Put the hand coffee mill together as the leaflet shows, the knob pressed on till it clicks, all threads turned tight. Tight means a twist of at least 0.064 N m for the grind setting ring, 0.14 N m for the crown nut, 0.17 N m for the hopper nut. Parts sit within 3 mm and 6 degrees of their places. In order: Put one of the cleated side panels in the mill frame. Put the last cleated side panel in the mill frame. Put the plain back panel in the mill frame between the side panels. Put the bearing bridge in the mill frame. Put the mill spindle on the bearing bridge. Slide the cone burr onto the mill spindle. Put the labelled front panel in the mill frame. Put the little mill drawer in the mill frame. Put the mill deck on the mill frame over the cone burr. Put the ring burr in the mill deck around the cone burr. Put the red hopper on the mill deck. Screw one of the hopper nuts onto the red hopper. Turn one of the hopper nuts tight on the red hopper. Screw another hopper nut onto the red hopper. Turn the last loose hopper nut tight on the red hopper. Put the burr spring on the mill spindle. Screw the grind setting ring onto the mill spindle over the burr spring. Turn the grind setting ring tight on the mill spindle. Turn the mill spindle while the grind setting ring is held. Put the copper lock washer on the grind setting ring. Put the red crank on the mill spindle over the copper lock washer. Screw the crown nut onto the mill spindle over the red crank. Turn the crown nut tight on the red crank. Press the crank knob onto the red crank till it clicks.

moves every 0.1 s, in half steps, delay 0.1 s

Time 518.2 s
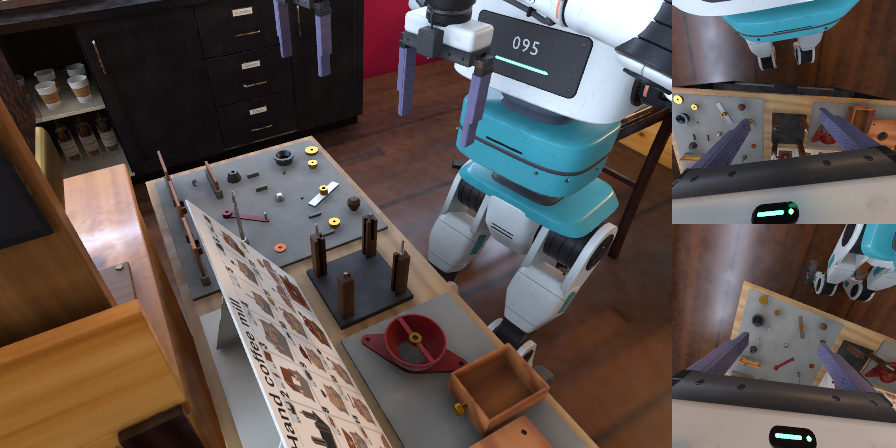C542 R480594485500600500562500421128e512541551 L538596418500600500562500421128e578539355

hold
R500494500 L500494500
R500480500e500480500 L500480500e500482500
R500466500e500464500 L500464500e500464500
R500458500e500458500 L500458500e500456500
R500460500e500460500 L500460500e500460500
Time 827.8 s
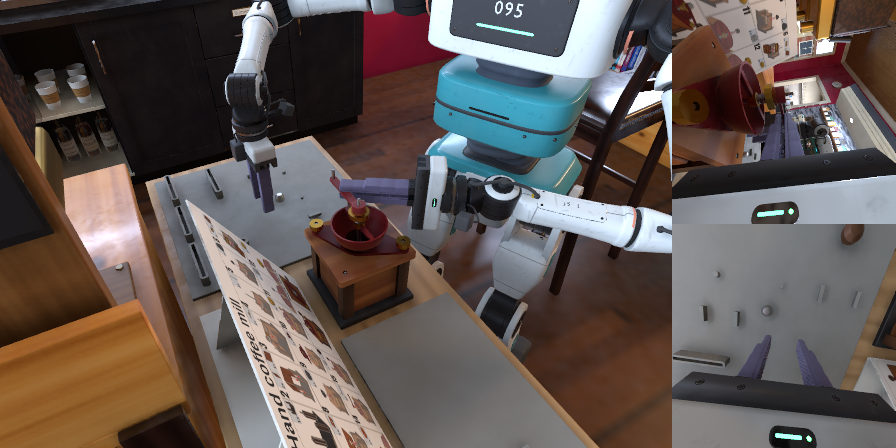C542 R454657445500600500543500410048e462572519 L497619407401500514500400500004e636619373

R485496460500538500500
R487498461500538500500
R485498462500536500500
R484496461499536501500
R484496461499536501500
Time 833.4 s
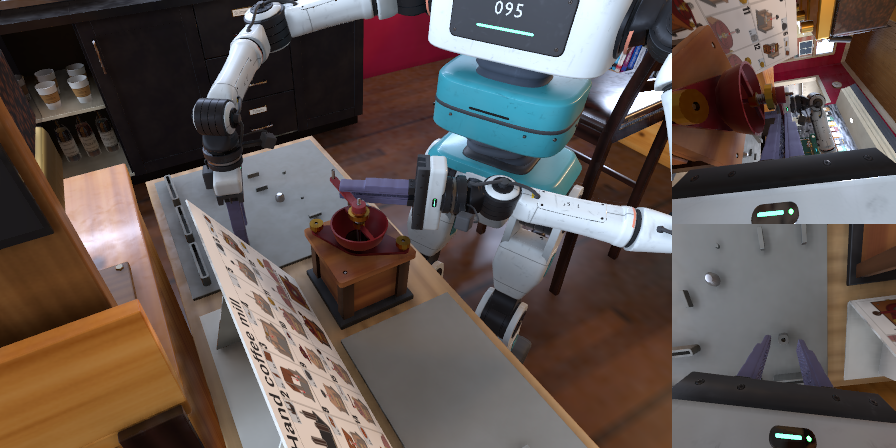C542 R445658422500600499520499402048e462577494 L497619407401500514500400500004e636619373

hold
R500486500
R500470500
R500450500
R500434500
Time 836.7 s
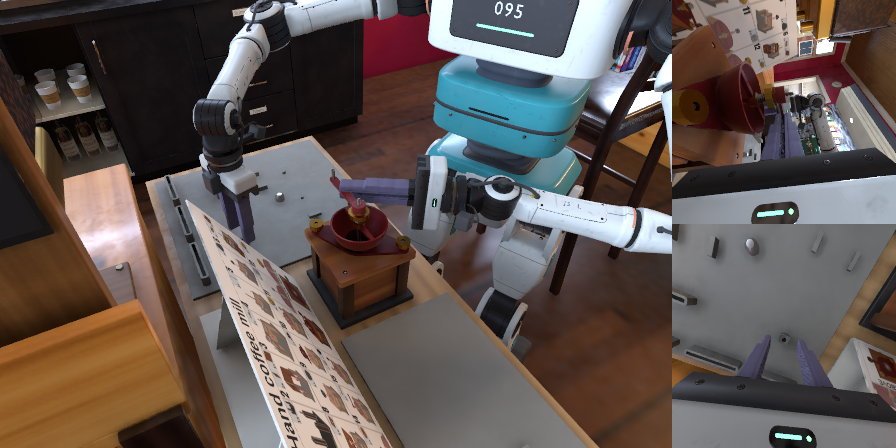C542 R445658422500600500566500425048e462577494 L497619407401500514500400500004e635619373

hold
R500502500
R503510500
R504520501
R503528500
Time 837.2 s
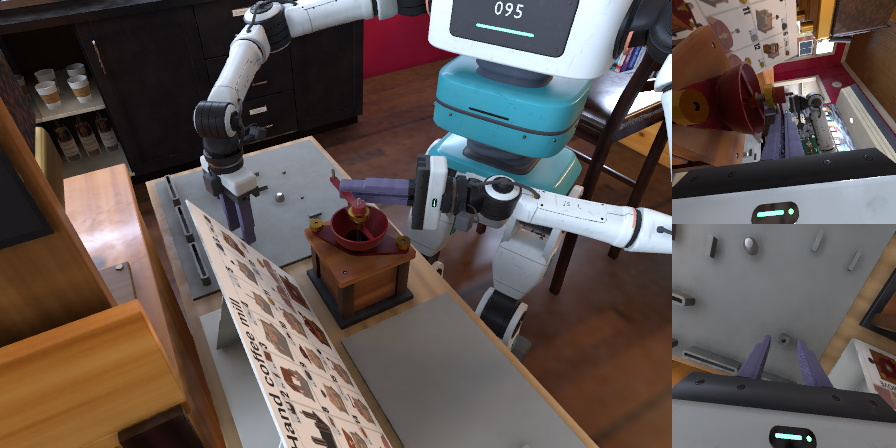C542 R446660422500600500566500425048e462577494 L497619407401500514500400500004e635619373

R500532500
R500526500
R500518500
hold
hold
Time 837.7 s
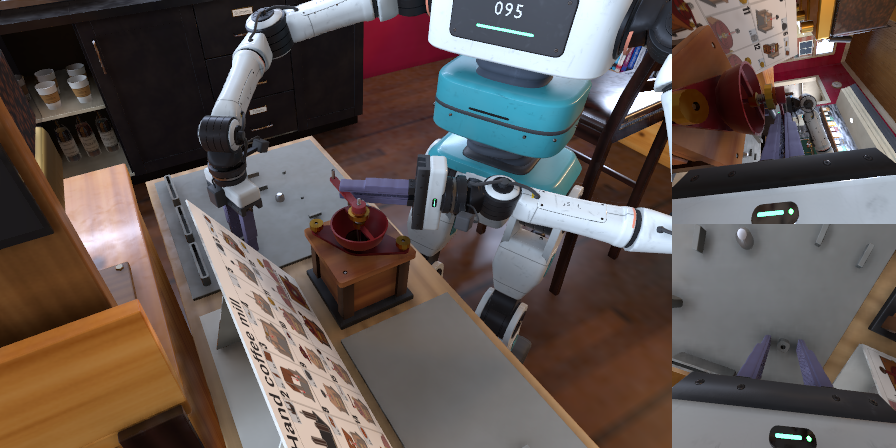C542 R446666422500600500566500425048e462580493 L497619407401500514500400500004e635619373

R500500500500498500460
R500500500500500500460
R500500500500500500460
hold
hold
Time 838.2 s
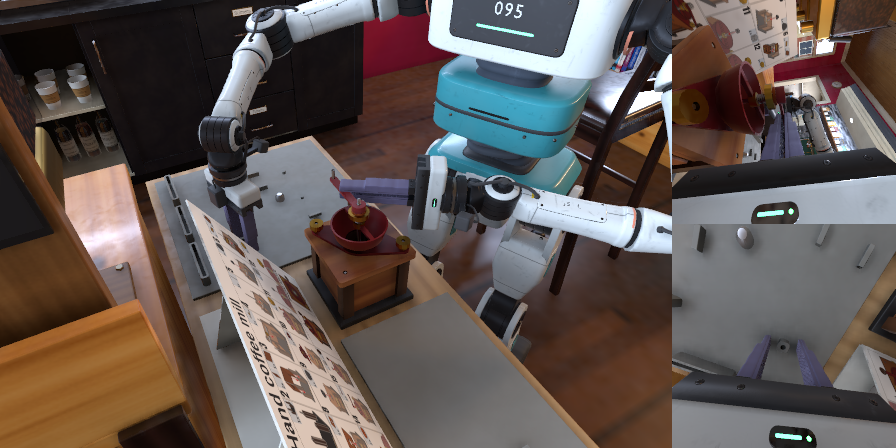C542 R446666422500600500566500425038e462580493 L497619407401500514500400500004e635619373

R500500500500500500473
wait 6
R501484499
R503464497
R510434492500494500500
R519414488501488501500
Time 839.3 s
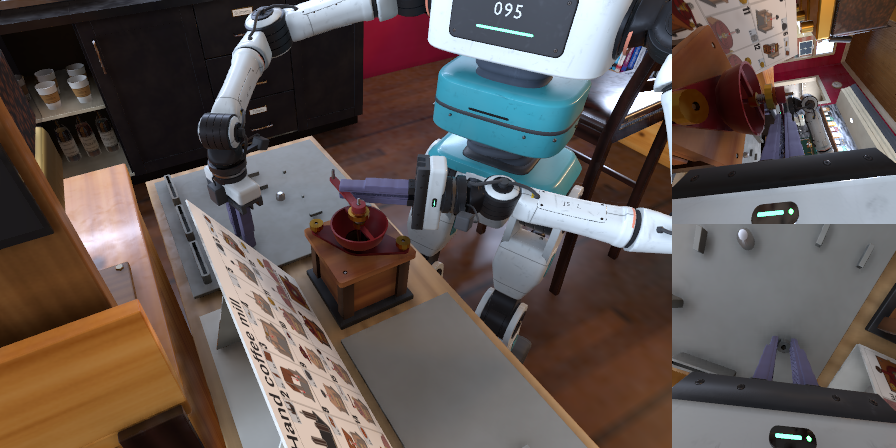C542 R446664422501600500566499425022e462579494 L497619407401500514500400500004e636619373

R528396485503484503500
R532390483503482503500
R534392480501478501500
R541400478501476501500e499460477
R554414473503472503500e501462469
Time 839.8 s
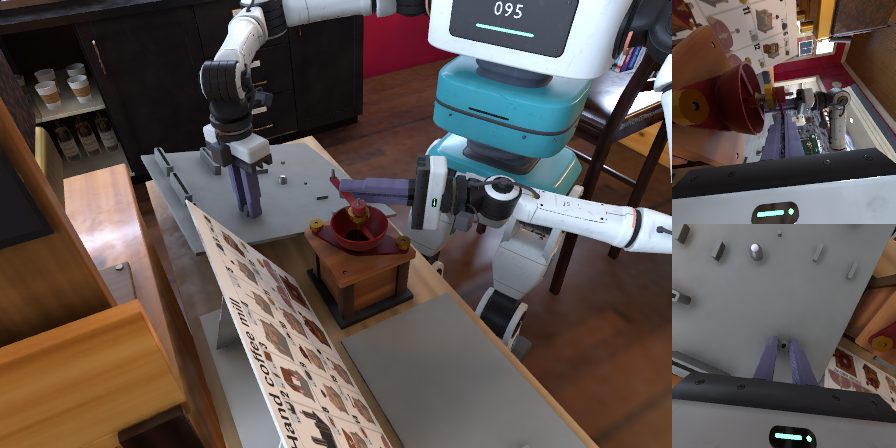C542 R454638418501600499576499435022e461570494 L497619407401500514500400500004e635619373

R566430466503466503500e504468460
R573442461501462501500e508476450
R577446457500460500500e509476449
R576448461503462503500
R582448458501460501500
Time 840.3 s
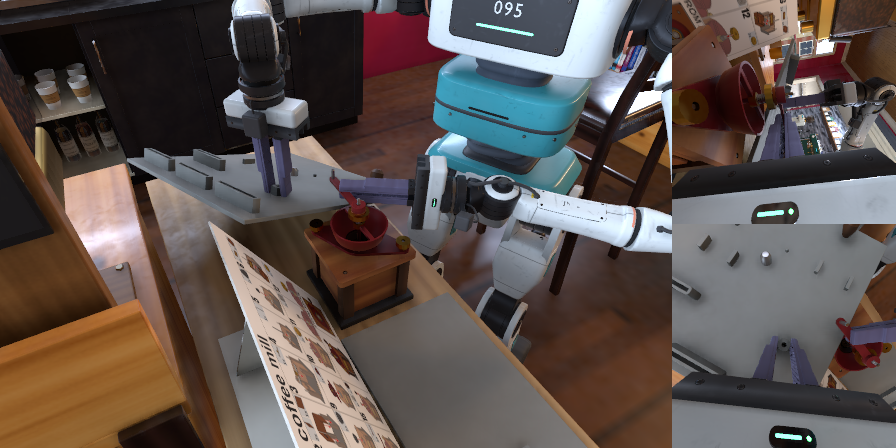C542 R471621410500600500592500461023e462562484 L497619407401500514500400500004e636619374

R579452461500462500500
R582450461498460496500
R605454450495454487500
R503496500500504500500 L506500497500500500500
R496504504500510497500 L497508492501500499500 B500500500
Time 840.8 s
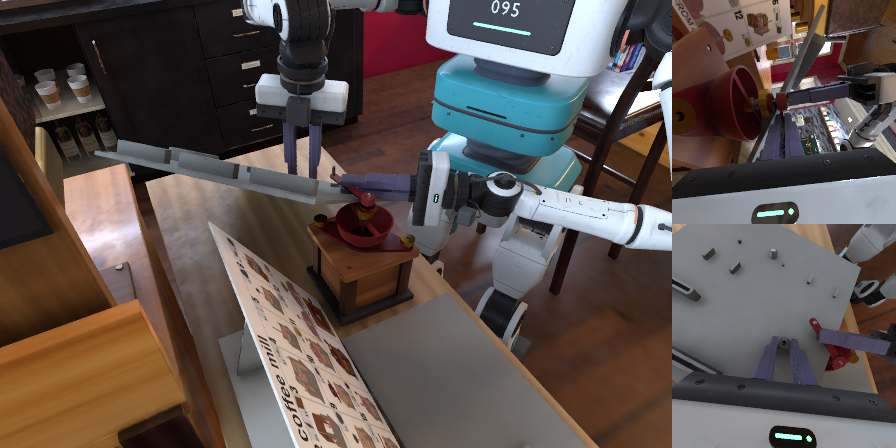C542 R483611403491600503599509492023e467556470 L499616408401498514502400502004e637619374

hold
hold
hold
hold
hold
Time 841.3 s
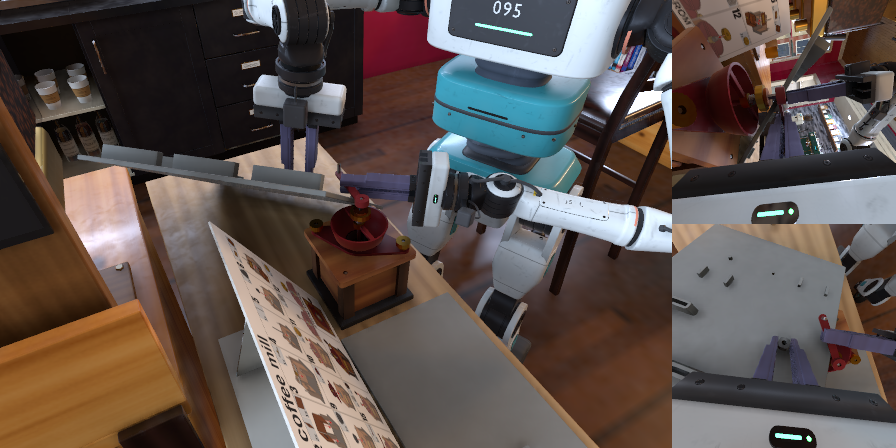C542 R480613403490599504598510486022e466557472 L498616407401498515502400503004e636618373

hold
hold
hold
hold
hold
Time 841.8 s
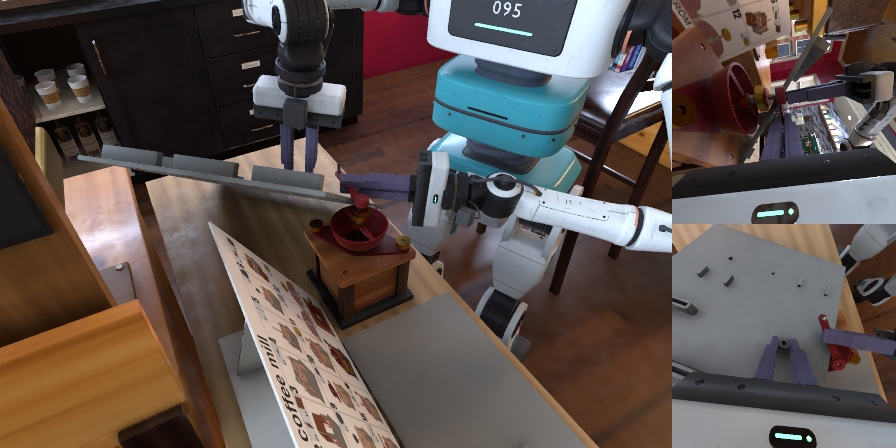C542 R480613403490599504599510486022e466557472 L498616407401498515502400503004e636618373

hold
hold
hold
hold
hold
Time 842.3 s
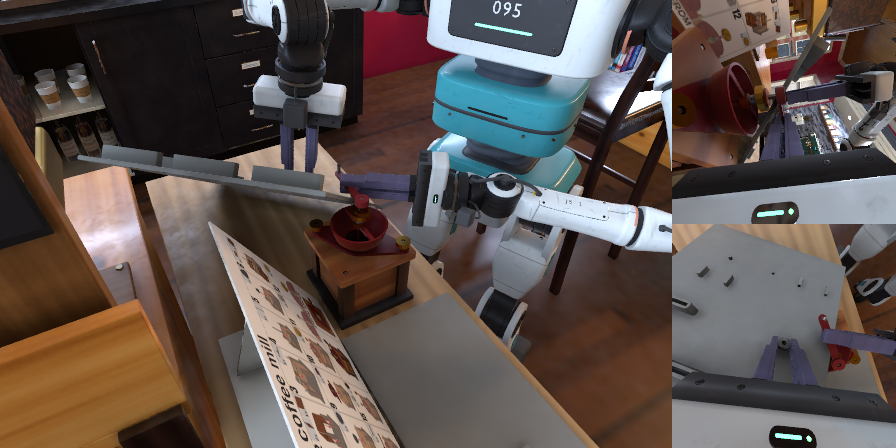C542 R480613403490599504599510486022e466557472 L498616407401498515502400503004e636618373

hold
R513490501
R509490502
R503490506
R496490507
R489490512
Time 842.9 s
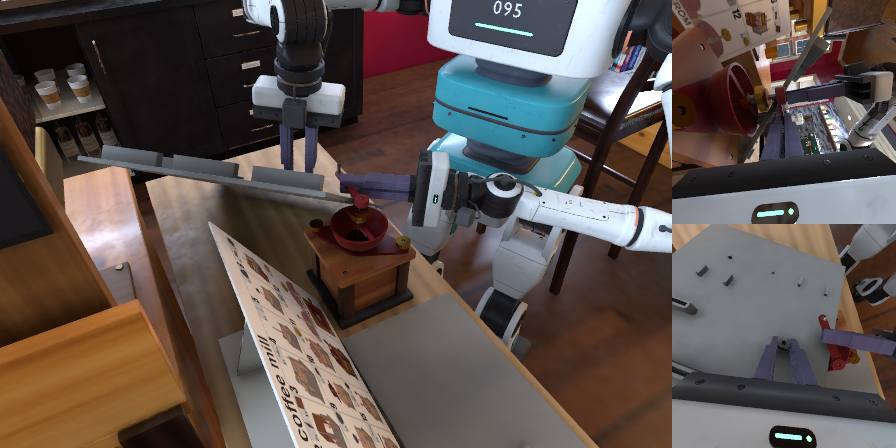C542 R480613403491600503599509487022e465557473 L498616407401498515502400503004e636618373

R485492511
R481494509
R479494508
R475494513
R474494514
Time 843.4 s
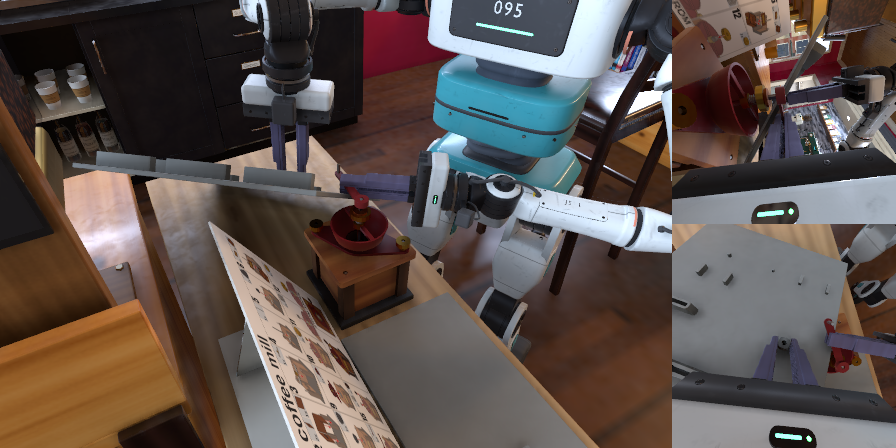C542 R477612405494600503599507487022e464557475 L498616407401497515503400502004e636619374

R472494516502500504500 L504506496
R472494516502502504500
R474496514
R475496515501504501500
R479500514500508503500
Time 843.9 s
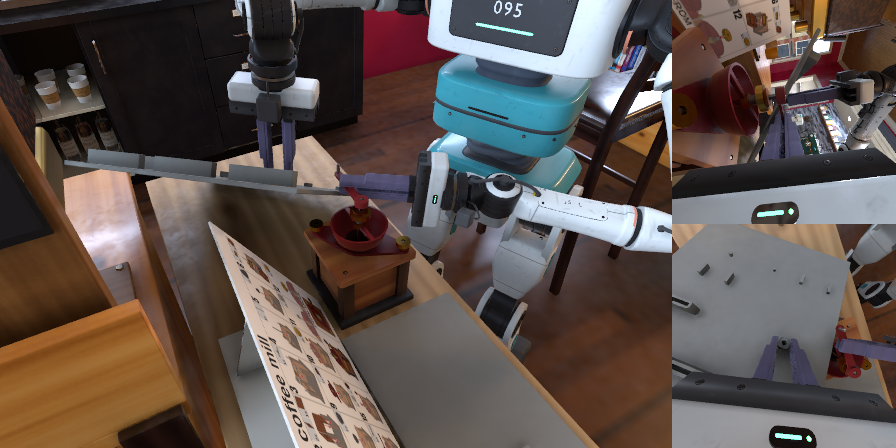C542 R471613408493600503599507486022e463557479 L497616407401498514502400502004e636618373

R481500512500508503500
R482498511499506501500
R482508514499504501500
R488510511500504500500
hold
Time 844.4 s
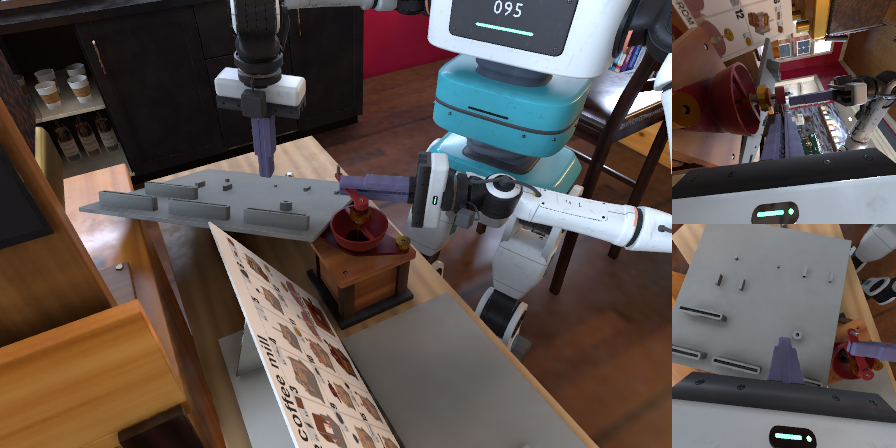C542 R465613412492600503598508480000e462558483 L498617407401499515502400502004e636618373

hold
L500500500500500500500
R500500500
hold
hold
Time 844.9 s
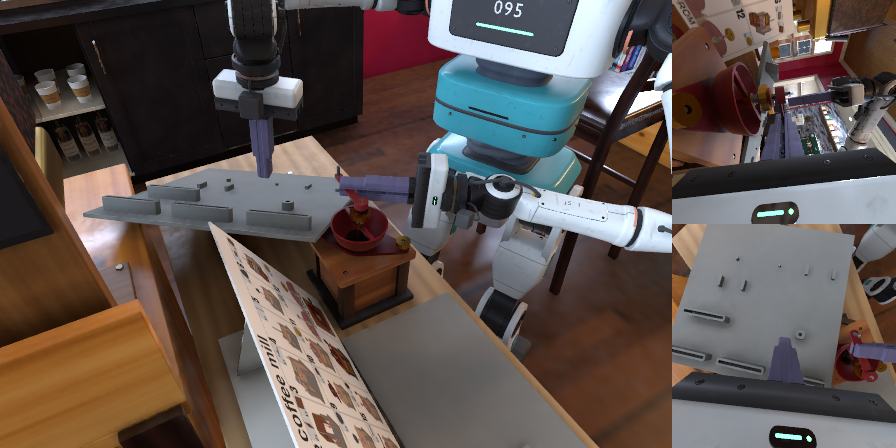C542 R464614412493600503598508480000e462558484 L497617407401499515501400502004e636618373

hold
L499498499500498500500
L497500497500494500500
L496502499500494500500
L496504499499494501500
L497502500
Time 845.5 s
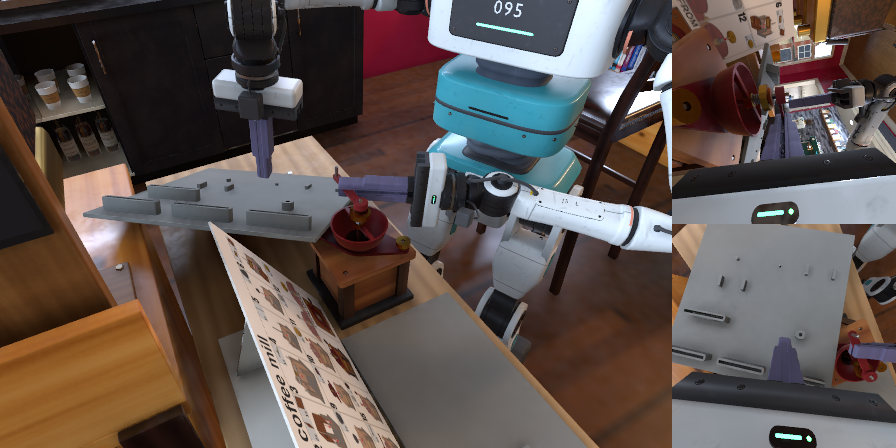C542 R464614412493600503598508479000e462558484 L497617406401499511501400502004e635619374

hold
hold
L500502500
L500504500
L497504500500498500500
L497504500
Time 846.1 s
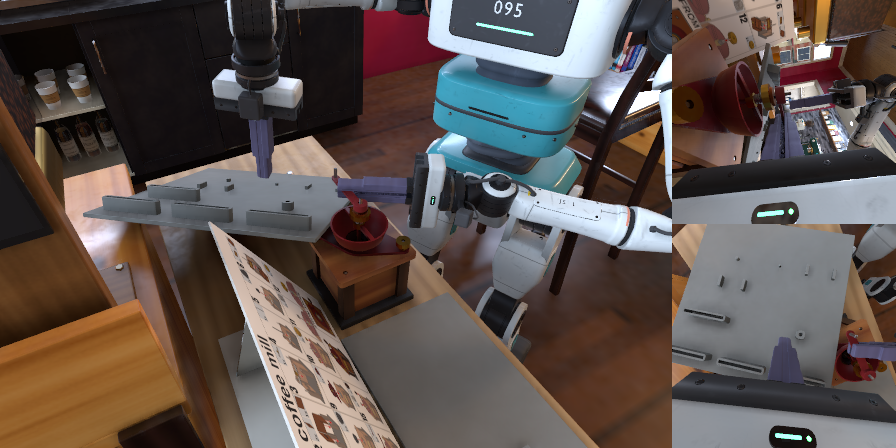C542 R464614412493600503598508479000e462558484 L496618406400498510502400502004e635621376

L500502500
hold
hold
hold
R501484501500502500500 L500500500501500499500
R502472504500506500540 L500502500503498497500
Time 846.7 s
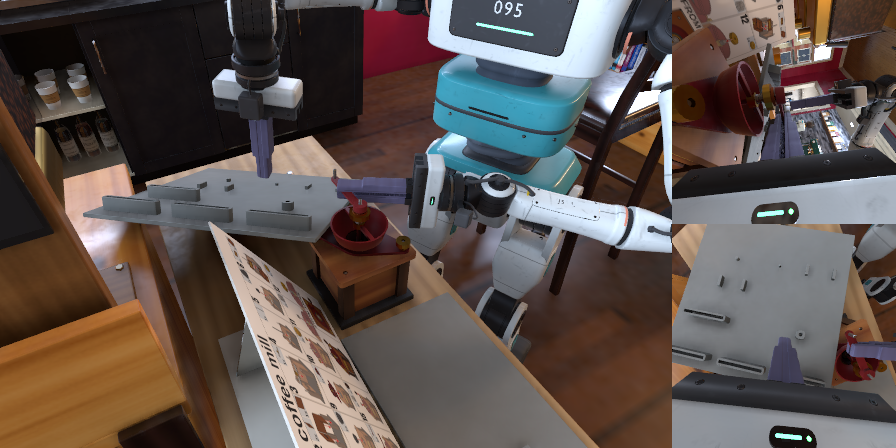C542 R464614412493600503598508479000e462558484 L496618406400498509502400502004e635621377

R501482514497516500500 L499502501
R500500524497526500500 L497502500503498497500
R499512528497534500500
R500518530497536500500
R502520531499538499500
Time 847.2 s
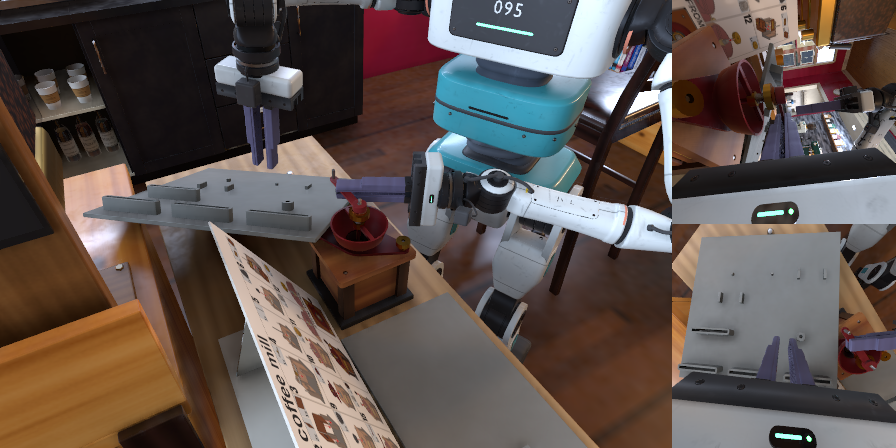C542 R465611417493600503592508461028e461558488 L496619406400501507499400500004e634620375

R500518533499538499500
R500518530497538500500
R500518530497536500500
R502520531499536499500
R502518531499538499500
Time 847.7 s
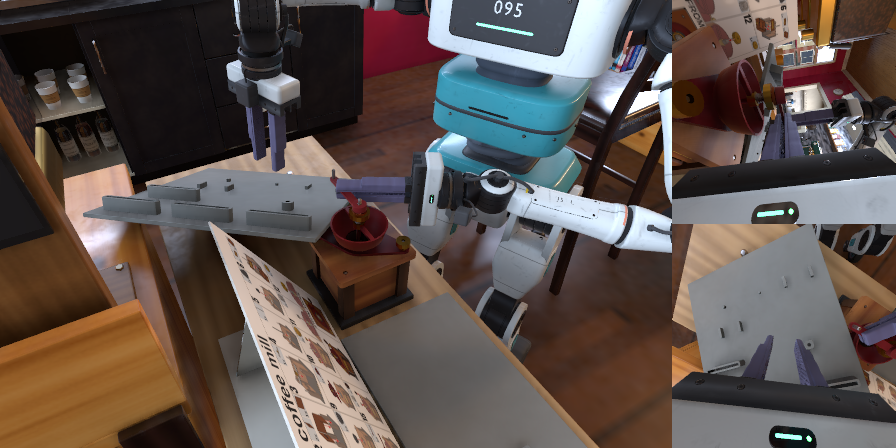C542 R465616425494600502572506431040e460561497 L496619406400500508500400500004e634620375

R500518530497538500500
R500518530497536500500
R500518533499536499500
R500518533499538499500
R502518531497538500500
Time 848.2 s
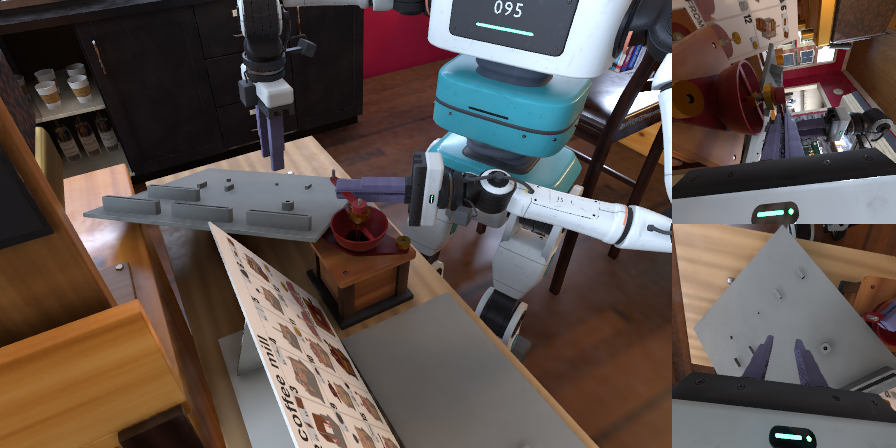C542 R465622434495600502543504410040e460563507 L496619406400500508500400500004e634620375

R500518530497536500500
R500518530499536499500
R502520531499538499500
R502518531499538499500
R500518530500536500500
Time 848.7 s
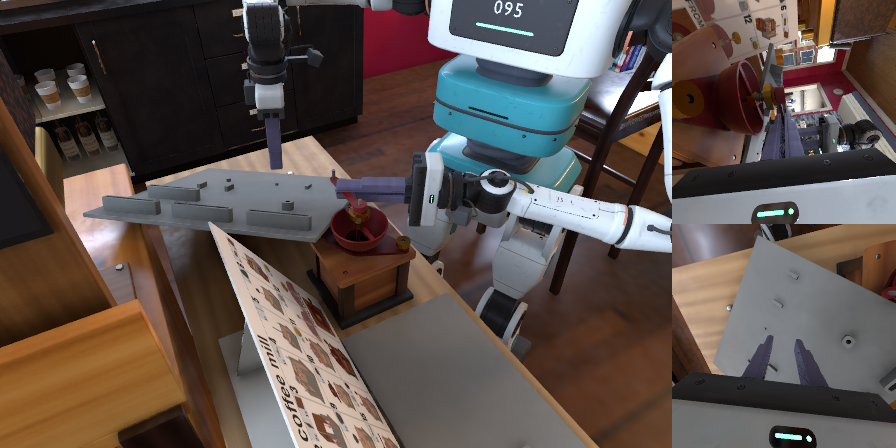C542 R465627443496600501508502400040e461565516 L496619406400500508500400500004e634620375

R500518530500536500500
R500518533497538500500
R500518533497538500500
R500520530499536499500
R500520530499536499500
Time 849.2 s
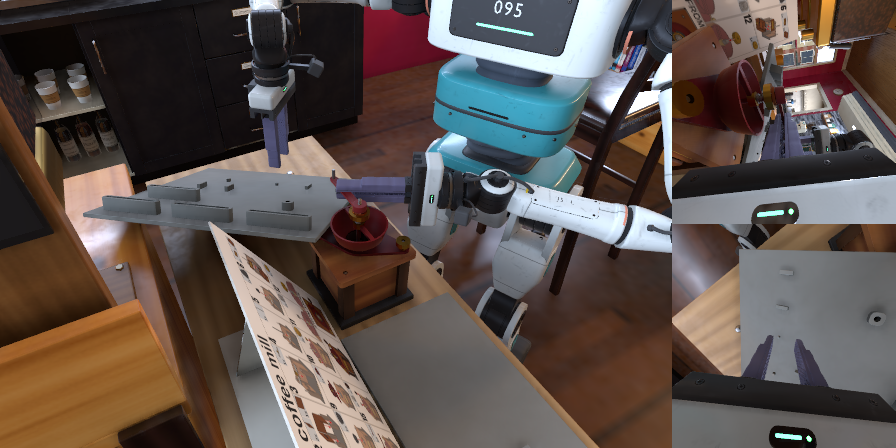C542 R465632451496600501472500404040e464565526 L496619407400501508500400500004e634620375

R502518531499538499500
R502518531499538499500
R502518531500536500500
R500518530500536500500
R499518531499538499500
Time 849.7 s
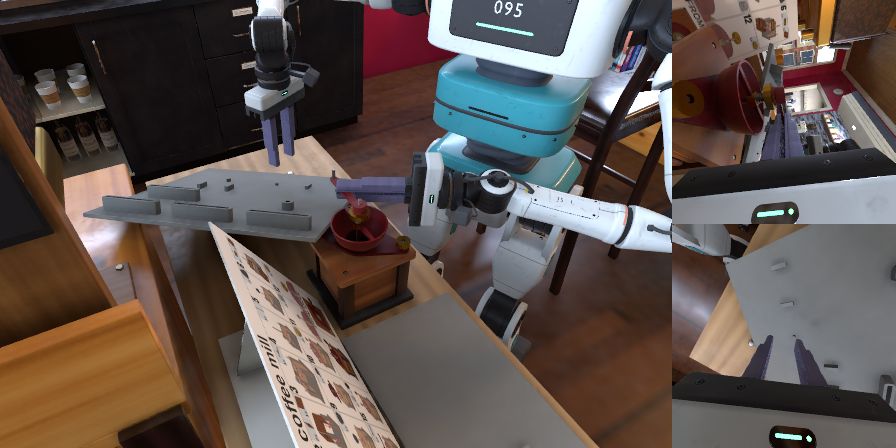C542 R466637460497600501440499420040e467565534 L496619406400501508500400500004e634620375

R500518533499538499500
R502518531500536500500
R501518528500536500500
R500518530499538499500
R500520533499538499500
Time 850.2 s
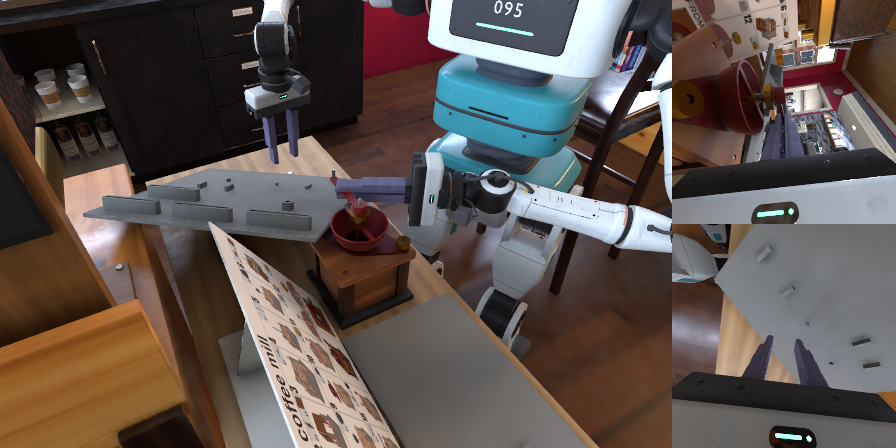C542 R466642468498600501415499447040e471564542 L496619406400500508500400500004e634620375

R500518533499536499500
R502518531500536500500
R500518530500538500500
R500518530499538499500
R502518531499536499500
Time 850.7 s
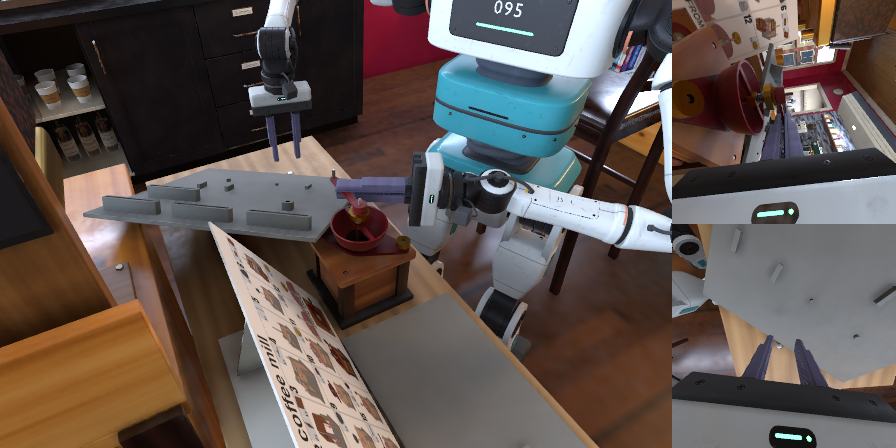C542 R466647477499600501402499481040e476561549 L496619406400500508500400500004e634620375

R502518531500536500500
R500520530500536500500e517496520
R500528527500534500500e512500516
R500534524500530500500
R499536516500518500500
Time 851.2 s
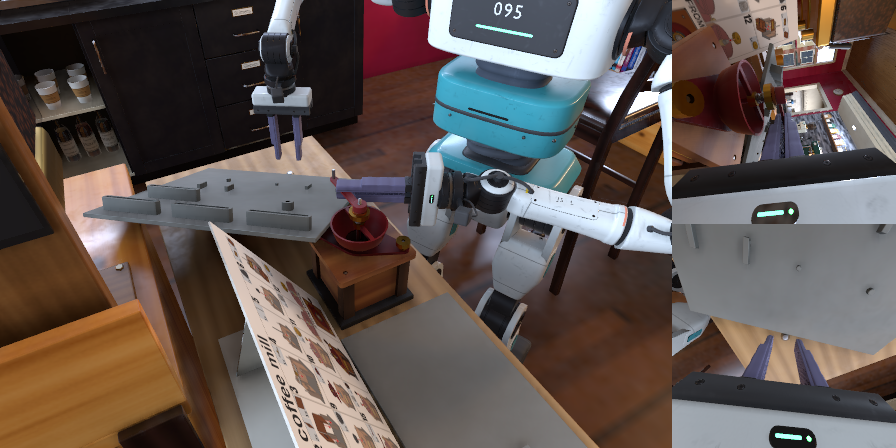C542 R466653485500600500401500515040e480560554 L496619406400501508500400501004e633620375

R499532507
R500518500500502500500 L500500500
R500506500
hold
R500500500
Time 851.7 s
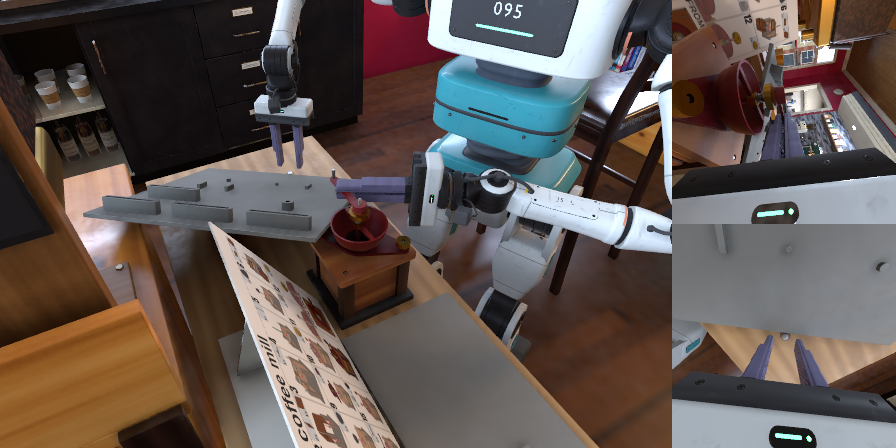C542 R466660488500600500403500524040e480560554 L496619406400501508499400500004e633620375

hold
hold
R500498500
hold
hold
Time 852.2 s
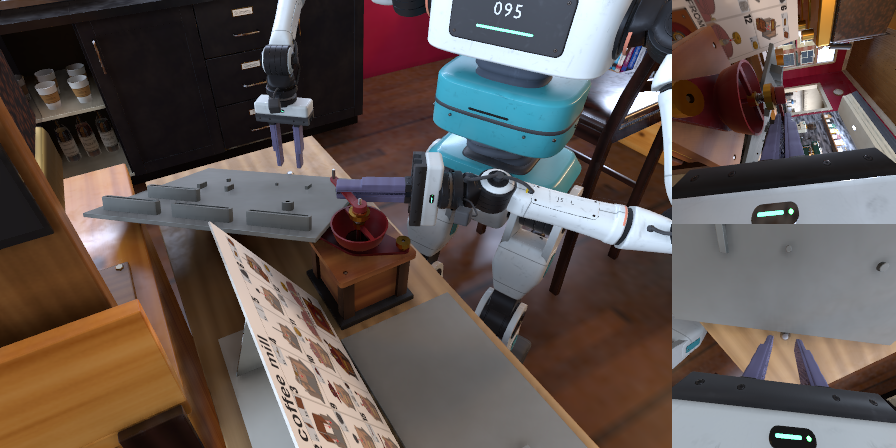C542 R466660488500600500403500524040e480560554 L496619406400501508499400500004e634620375

hold
R499510499
R497520500500498500500
R499524501
R500522500
R500518500
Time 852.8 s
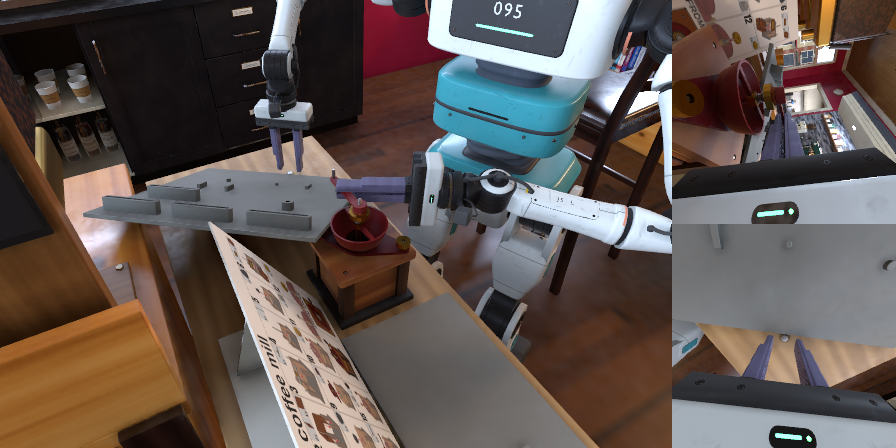C542 R466663488500600500403500523040e479561553 L496619406400501508499400500004e634620375

R500516500
R500516500
R500514500
R500508500
hold
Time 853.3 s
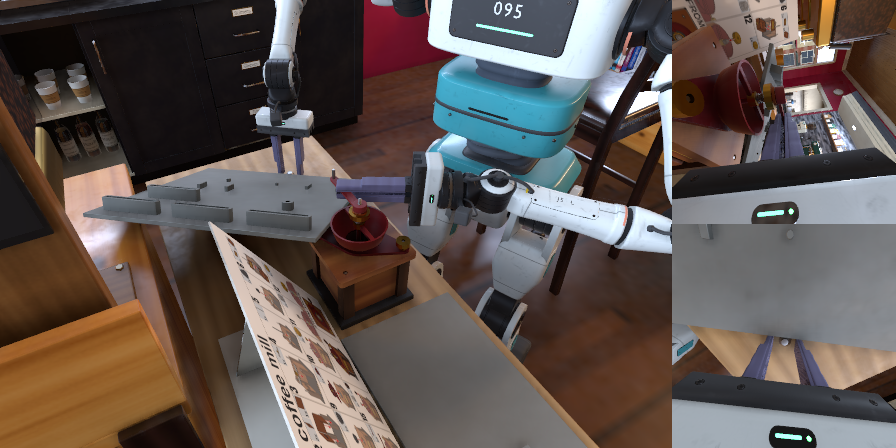C542 R466668488500600500403500523040e477562551 L496619406400501508499400500004e634620375

hold
R500500500500500500460
hold
hold
hold
hold
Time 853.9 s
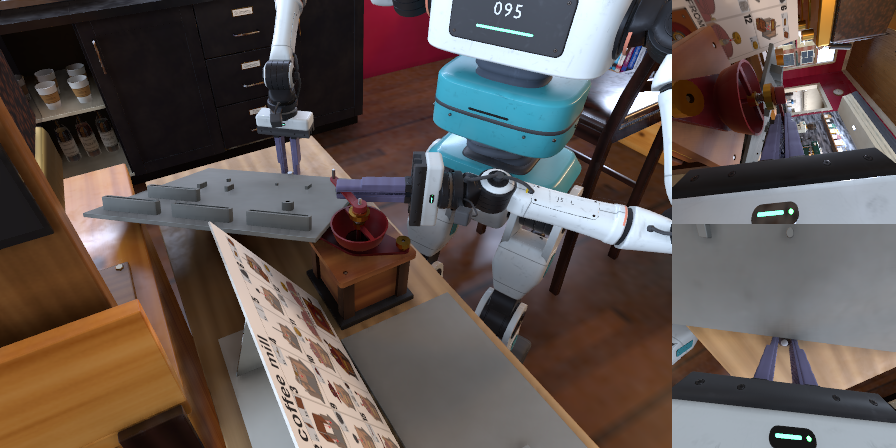C542 R466668488500600500403500523021e477562551 L496619406400501508499400500004e633620375

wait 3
R502500507
R502500513
R505500515
R504500514500500500510
R503500508500500500508
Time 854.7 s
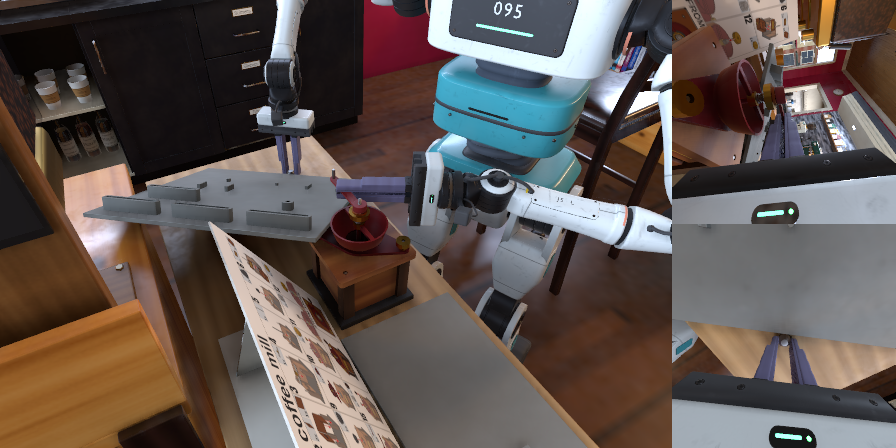C542 R466668490500600500403500523021e479561552 L496619406400501508499400500004e633620375

R500500503
hold
hold
hold
hold
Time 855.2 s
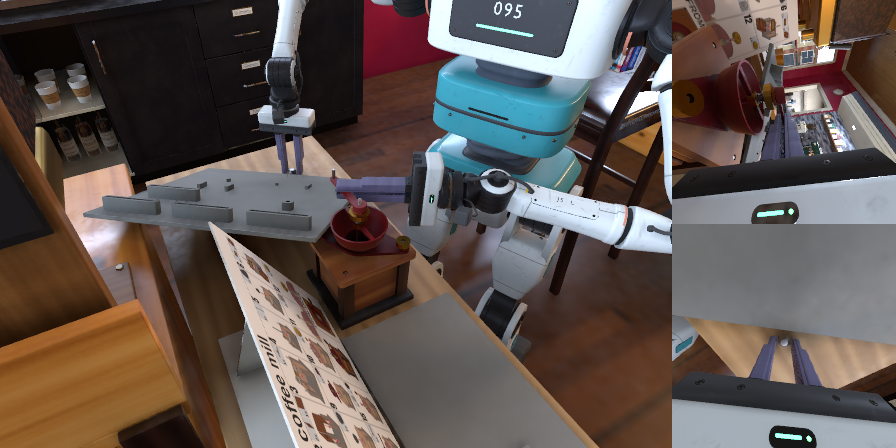C542 R467668491500600500403500523029e479560553 L496619406400501508499400500004e633620375

R498500493
R498500487500500500471
R498500490
hold
hold
hold
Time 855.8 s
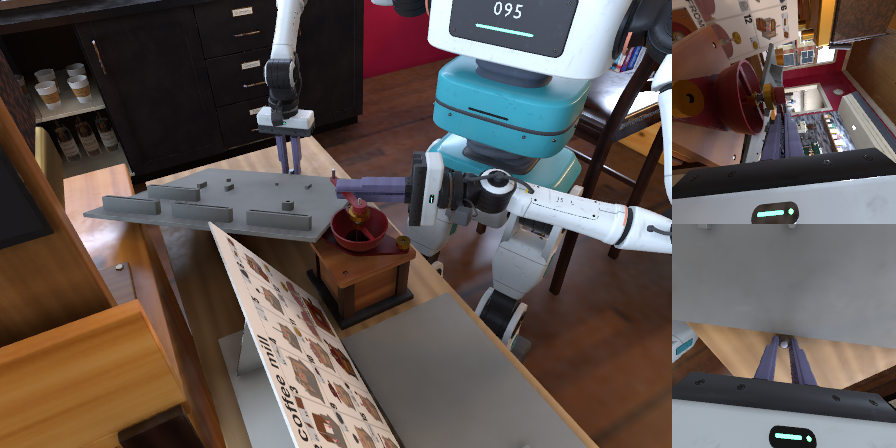C542 R466668489500600500403500523021e478561552 L496619406400501508499400500004e633620375

hold
R500500500500500500510
R500500500500500500508
hold
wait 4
R498502496
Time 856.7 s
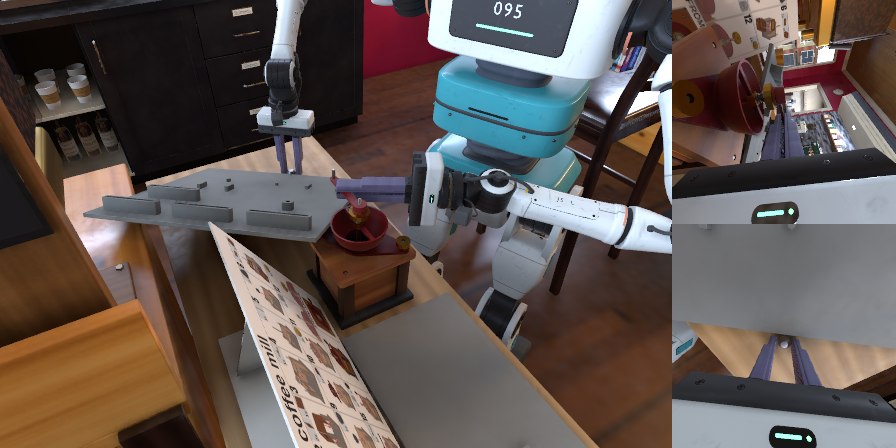C542 R466668489500600500403500523029e478561552 L496619406400501508499400500004e634620375

R498502493
hold
hold
R500500500500500500471
hold
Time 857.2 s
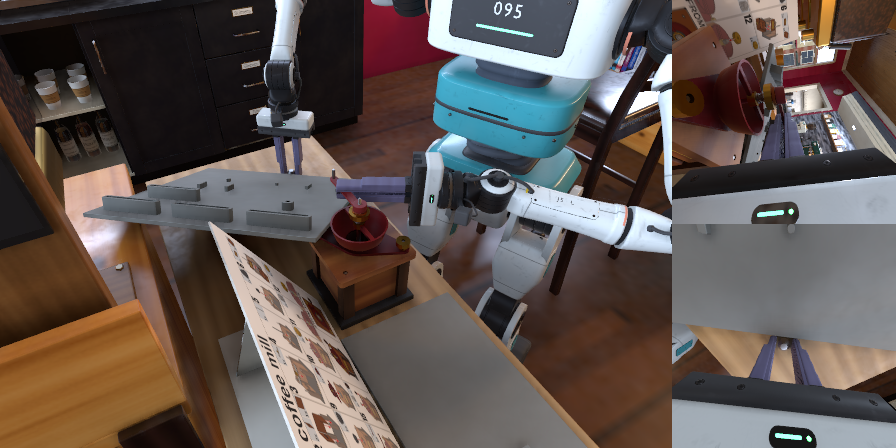C542 R466668488500600500403500523029e478562551 L496619406400501508499400500004e633620375

hold
hold
hold
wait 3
R500484500
R501466499500498500500
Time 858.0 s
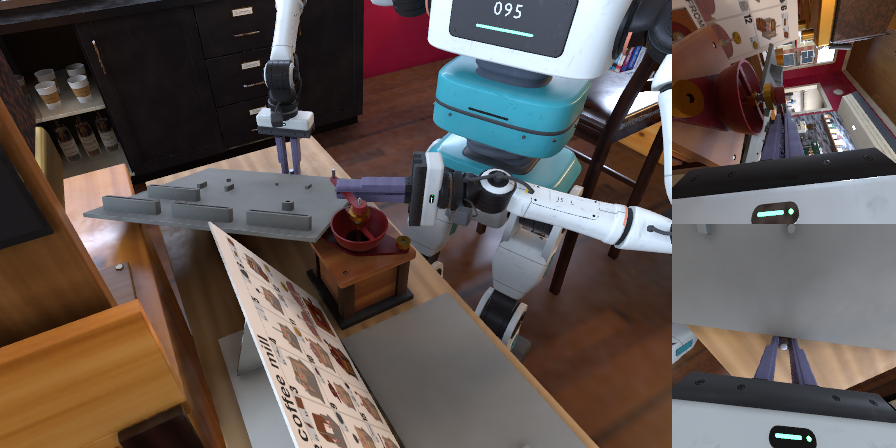C542 R466668488500600500403500523021e478562551 L496619406400501508499400500004e634620375

R508444485500490500500
R513430468500482500500
R518434454500474500500
R523444445500466500500
R525452442501464499500
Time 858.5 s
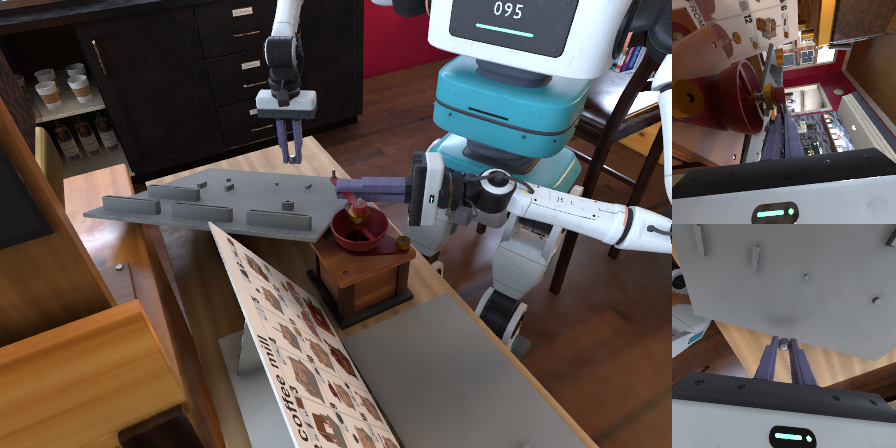C542 R469652481499600500400499507021e478560552 L496619406400501508499400500004e634620375

R524456441501464499500
R524456441500464500500
R524456441500464500500e465506449
R524456441499464499500e469502445
R524458441500464500500e469502439
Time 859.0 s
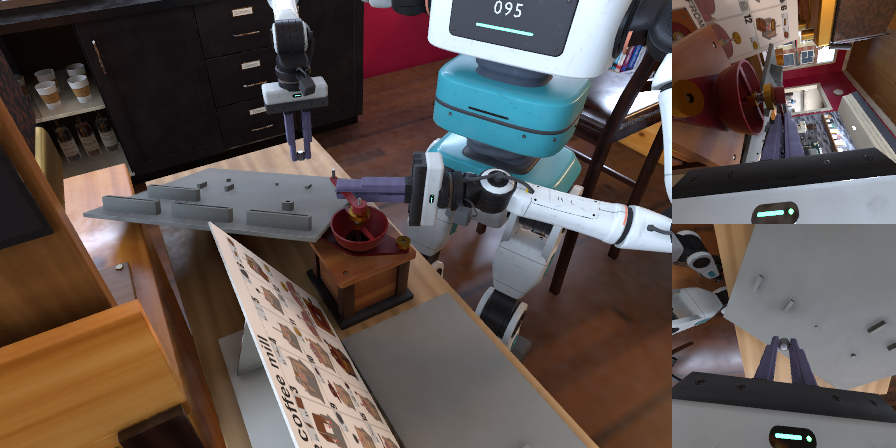C542 R476639464500600500404500472021e470564540 L496619406400501508499400500004e634620375

R525458442500464500500
R524456441500464500500
R524456441500464500500
R524458441500464500500
R524456441499464499500
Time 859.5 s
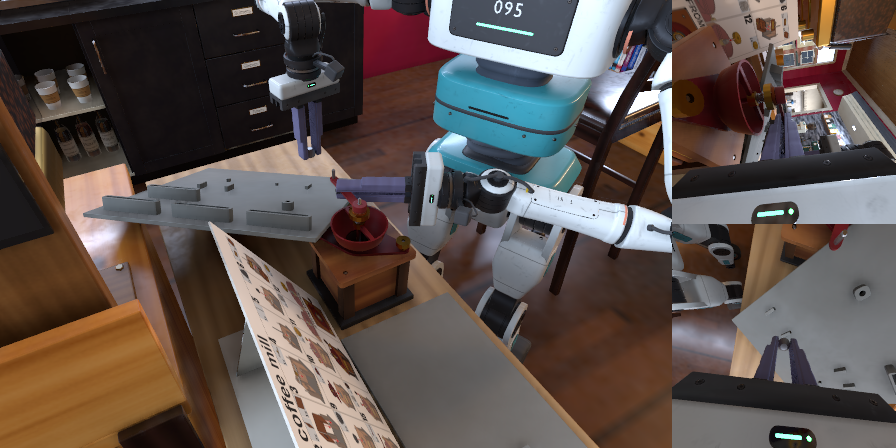C542 R483627448499600500420500441021e462564522 L496619406400501507499400500004e634620375

R524456441499464499500
R524456441500464500500
R524458441500464500500
R525458442500464500500e501478431
R525460442500464500500
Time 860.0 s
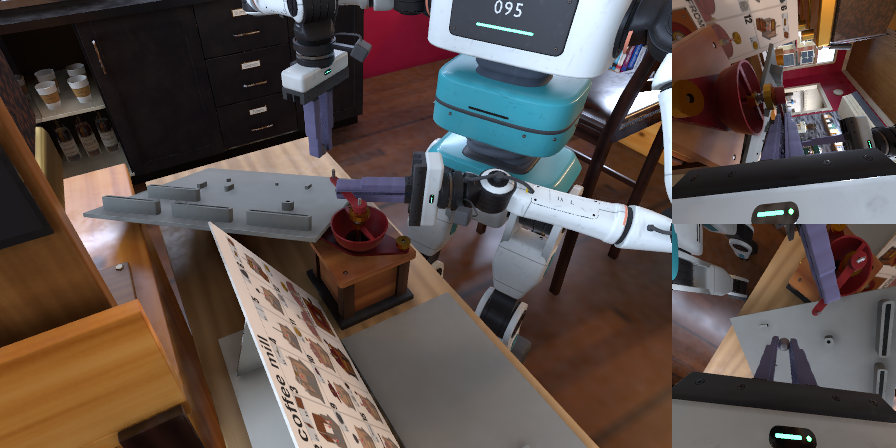C542 R490615432500600500445500416021e460562501 L496619406400501507499400500004e634620375

R524468441500464500500
R524476441499464501500
R524486441499464501500
R524494441499464499500
R523498442499466499500
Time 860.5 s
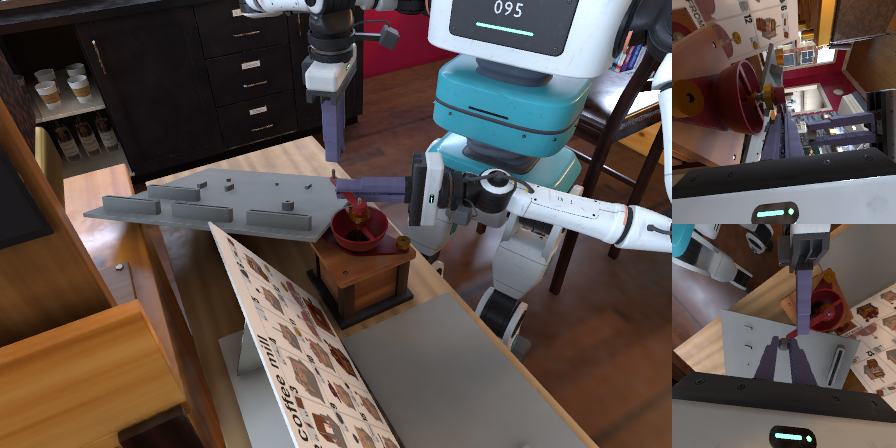C542 R496608415500600500477500403021e462557482 L496619406400501507499400500004e634620375

R523498442499466501500
R524498441499464501500
R525498442497464500500
R521500447497468500500
R518502454500472500500
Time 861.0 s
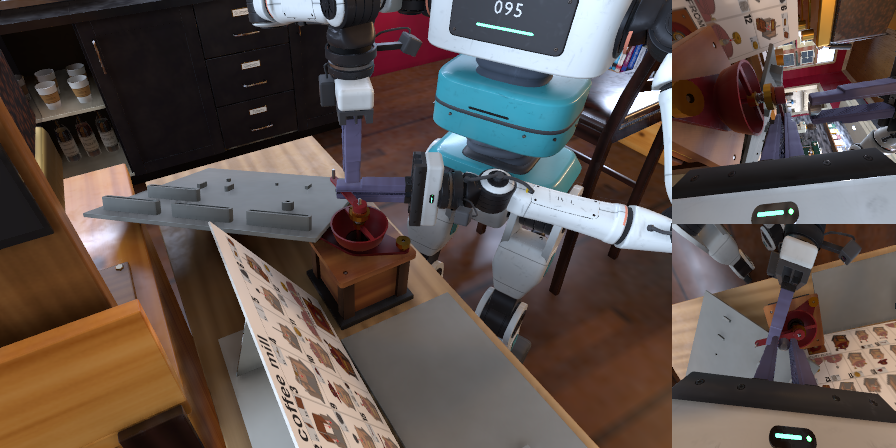C542 R503608399500600500511500401021e469557466 L496619406400501508499400500004e634620375

R513508468500480500500
R508514483499484501500
R503512494497466500500
R500506500499440499500
R500500500500430500500
